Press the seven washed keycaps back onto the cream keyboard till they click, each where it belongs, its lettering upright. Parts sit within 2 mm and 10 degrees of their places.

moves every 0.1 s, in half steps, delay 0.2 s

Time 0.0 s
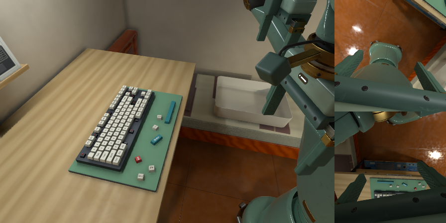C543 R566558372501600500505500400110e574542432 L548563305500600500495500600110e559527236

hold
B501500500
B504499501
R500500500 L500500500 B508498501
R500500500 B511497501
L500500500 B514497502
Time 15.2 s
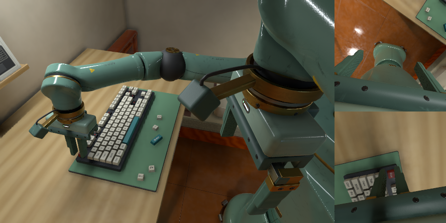C543 R442622336496598483403500523017e504577384 L527563292500600500493500600110e541530224

hold
R503502500
R503508500
R501510501
hold
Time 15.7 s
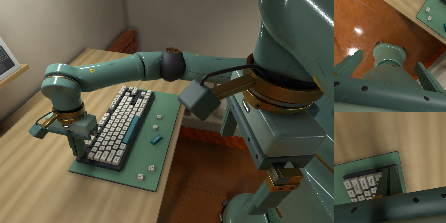C543 R442622336496598483403500523003e504577384 L527563292500600500493500600110e541530224

hold
hold
R503492500500502500500
R507482498500506500528
R521474493500522500500e502498518
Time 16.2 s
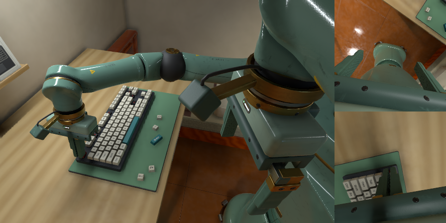C543 R442623336496598483403500523003e504577384 L527563292500600500493500600110e541530224

R539474485500540500500e505506532
R563484478500564500500
R582492473499582501500
R593498470499594501500
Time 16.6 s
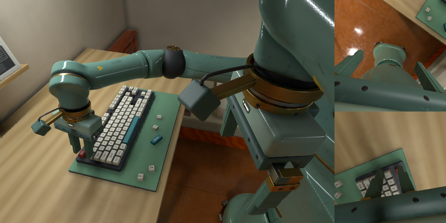C543 R447618334493598484410500543031e505577388 L527563292500600500493500600110e541530224

R599500470499598499500
R601500470499598499500
R596504473499594499500
R583520478499580499500e497506486
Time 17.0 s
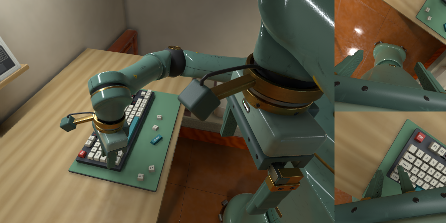C543 R467618329484598492456500590031e506581396 L527563292500600500493500600110e541530224

R563538484499560499500e497506489
R539544491500536497500
R518536496500516497500
R507520498
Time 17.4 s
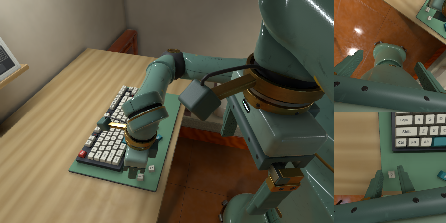C543 R482623325482598501506500600031e506582394 L527563292500600500493500600110e541530224

R503506500500502500500
hold
hold
R501508501
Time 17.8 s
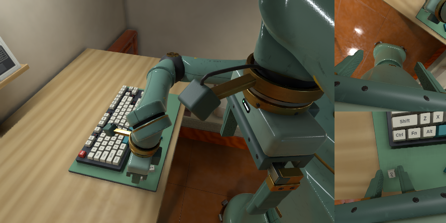C543 R483627324483598502511500599031e506585393 L527563292500600500493500600110e541530224

R501516501500498500493e500502503
R501514501
hold
hold
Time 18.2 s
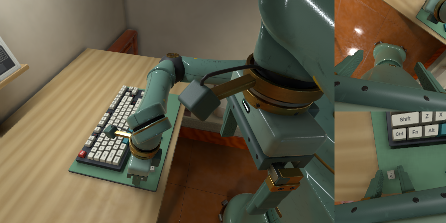C543 R483629325483599502510500600024e506586394 L527563292500600500493500600110e541530224

R501498499500500500489
hold
hold
hold
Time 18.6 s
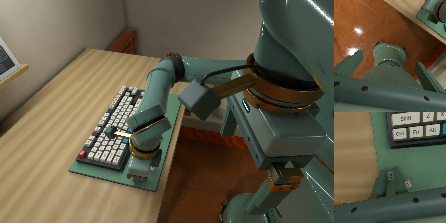C543 R483629324483599502510500600015e506586394 L527563292500600500493500600110e541530224

R501484501
R500466503
R499448510500494500500
R496444524500486500500
R491458552500472500500
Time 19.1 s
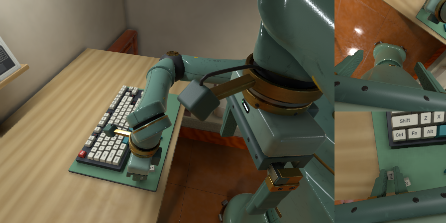C543 R483626325483599502510500600016e506584394 L527563292500600500493500600110e541530224

R487476582501460499500
R483490606501446499500
R480496620500438500500
R479500628500434500500
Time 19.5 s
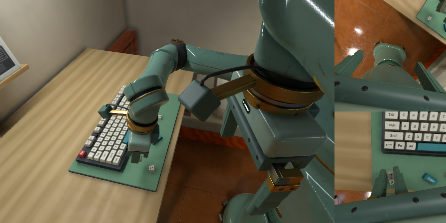C543 R481618335483599498491500600016e509578404 L527563292500600500493500600110e541530224

R479500628503434500500
R480498626503434500500
R481498629500434500500
R482500630501434499500
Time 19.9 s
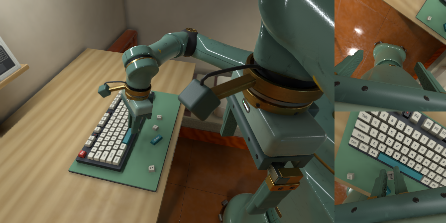C543 R476618360485599491448500585016e522577425 L527563292500600500493500600110e541530224

R483500629503434500500
R486504618503438500500
R487510605501446501500
R491512575501462501500
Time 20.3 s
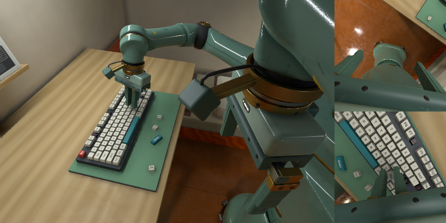C543 R472618387491598485414500552016e534577437 L527563292500600500493500600110e541530224

R495512545501476499500
R496506521501488499500
hold
hold
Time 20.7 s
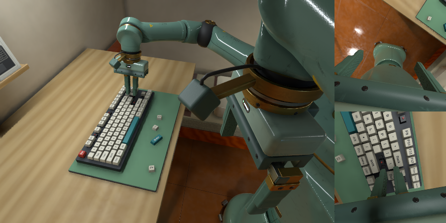C543 R470620403496598483403500525016e539577440 L527563292500600500493500600110e541530224

R501498499501500501500
hold
hold
R501502499
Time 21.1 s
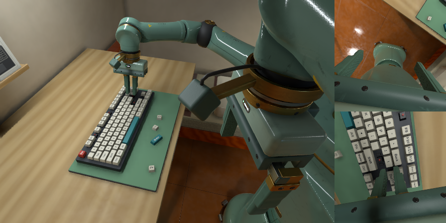C543 R470620404496598483403500523016e538577440 L527563292500600500493500600110e541530224

R501506499
R501508499
R501506501
R501504501
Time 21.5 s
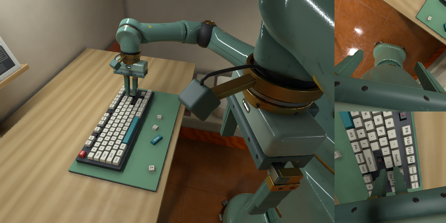C543 R470621404496599483403500523016e538577440 L527563292500600500493500600110e541530224

R500500500500500500503
R501498499
hold
R503494500
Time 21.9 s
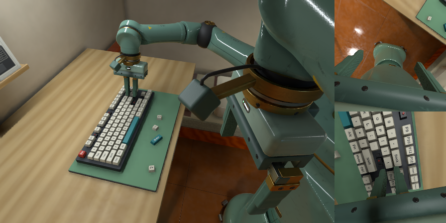C543 R469622404496598483403500523019e538577440 L527563292500600500493500600110e541530224

R501492501500500500488
hold
R500496500
hold
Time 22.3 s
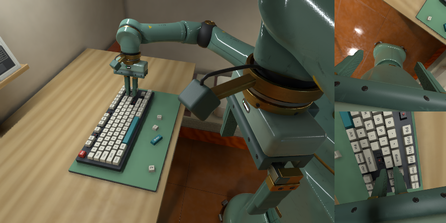C543 R470621404496598483403500523003e538577440 L527563292500600500493500600110e541530224

R501500499
R501506499
R503510500
R501506501
hold
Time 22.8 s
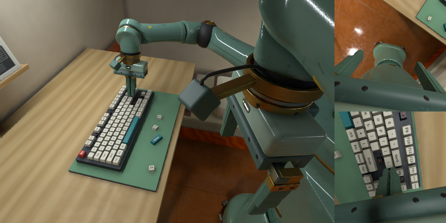C543 R470622404496599483403500523003e538577440 L527563292500600500493500600110e541530224

R501502501
hold
R500500500
R501492499
R504480493500502500528
R514472474500508500500
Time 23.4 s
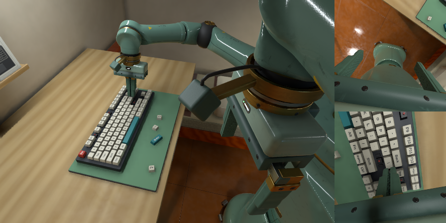C543 R470622404496599483403500523003e538577440 L527563292500600500493500600110e541530224

R525474452500514500500
R537484422500522500500
R547492400499528501500
R555498386499532501500
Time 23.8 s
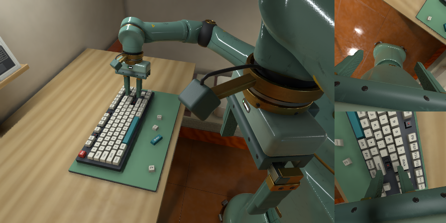C543 R473618397495599484405500530031e539576440 L527563292500600500493500600110e541530224

R558500383499534499500
R556500382499534499500
R555504386497534500500
R547520406497528500500
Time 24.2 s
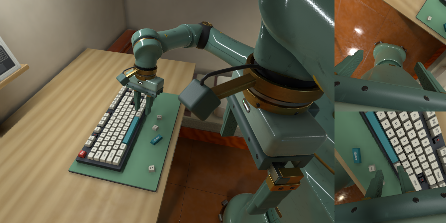C543 R484618374491599486414499551031e535577438 L527563292500600500493500600110e541530224

R537536427497520500500
R522540457499512499500
R511534480
R506522494
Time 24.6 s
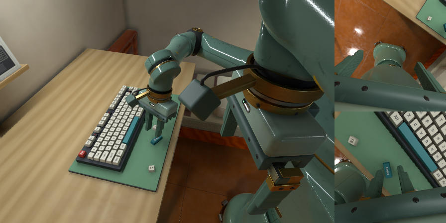C543 R493623357488599488425499566031e526580431 L527563292500600500493500600110e541530224

hold
hold
hold
R500508503
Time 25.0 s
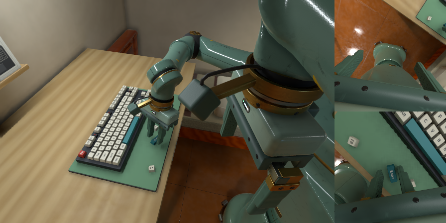C543 R494627355489599487426500567031e525583429 L527563292500600500493500600110e541530224

R500518503500500500493
R500514503
hold
hold
R500498500499500501489
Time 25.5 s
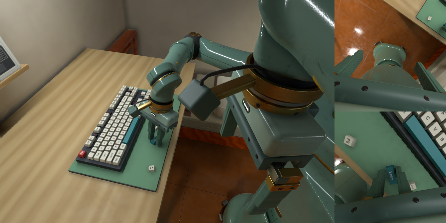C543 R494629356489599487426500567024e526584430 L527563292500600500493500600110e541530224

hold
R503500500500500500500
R503500500
hold
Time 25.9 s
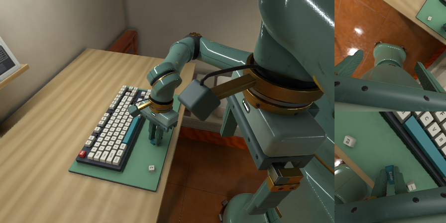C543 R493629356488598487426500567015e526584430 L527563292500600500493500600110e541530224

hold
R500484500
R499466501
R496448510500496500500
R488444524500490500500
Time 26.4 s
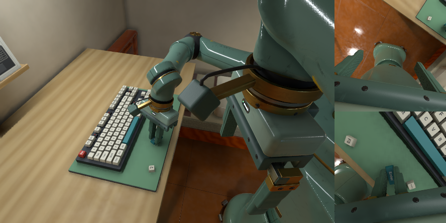C543 R493627356488598487426500567015e526584430 L527563292500600500493500600110e541530224

R471458553500480500500
R457478578500472500500
R446492604500462500500
R438498615503458500500
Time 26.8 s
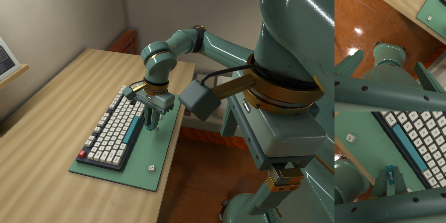C543 R489618364490598486419500559015e528579432 L527563292500600500493500600110e541530224

R439506614503458500500
R446512601501462501500
R464514574501472501500
R478510546501484501500
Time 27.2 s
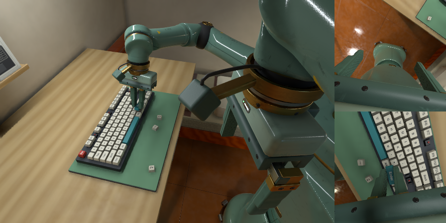C543 R477618386495598483406501533015e536577438 L527563292500600500493500600110e541530224

R490506521503492500500
hold
hold
R501498499
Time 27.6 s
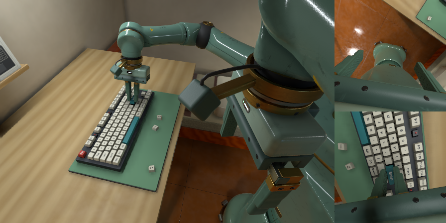C543 R472620395497598483402500522015e537577439 L527563292500600500493500600110e541530224

hold
R501502499
R501506499499502501500
R501508501
R501508501
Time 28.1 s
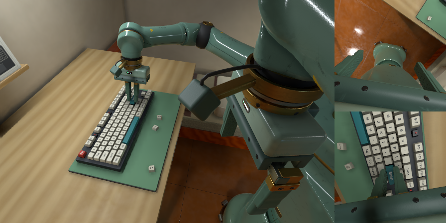C543 R472621394496599483403500522015e536577439 L527563292500600500493500600110e541530224

hold
R501500499500500500504
hold
hold
